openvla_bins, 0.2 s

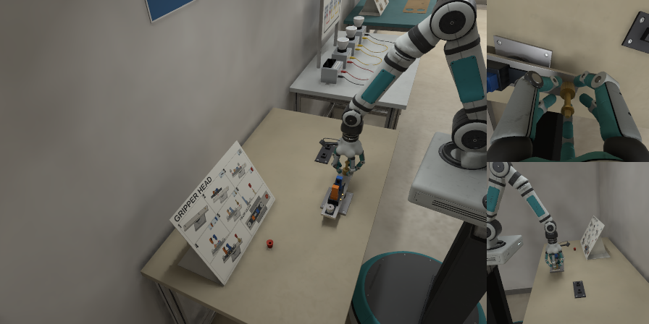R 413 23 1338, 9 76 64, 92 -32 25, 43, tips 0 -29 147, 28 -9 147, 17 24 147, -17 24 147, -28 -9 147. Base. Camera 1004, -9 -76 -64

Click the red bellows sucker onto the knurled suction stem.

124 106 108 129 125 128 88 128 126 128 130 127 128 130 130 128 126 130 128 126 127 128 128 128 128
